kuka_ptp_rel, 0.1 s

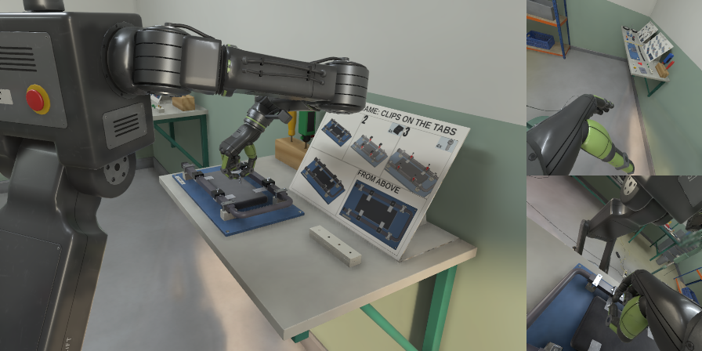R joints 73 57 -92 107 114 -80 -96, 323 -209 85, -1 -1 -100, -77 64 0, 0, tips 18 35 106, 19 54 108, 7 45 64, -10 41 58, -21 41 52. L joints -36 62 83 125 80 -91 89, 333 481 368, 57 -50 -65, -45 -85 27, 96, tips 15 12 123, 21 -106 124, 4 -106 125, -13 -107 122, -28 -104 102. Torso joints 463. Base. Camera -515 -598 467, 87 33 -37, 36 -93 0

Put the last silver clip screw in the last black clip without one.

R: PTP_REL {A1 0.84, A2 -3.77, A3 -0.71, A4 -2.07, A5 0.30, A6 0.89, A7 1.48}
R: GRIP(0.6)
L: PTP_REL {A1 -0.02, A2 -0.06, A3 -0.05, A4 0.03, A5 -0.03, A6 0.06, A7 -0.03}
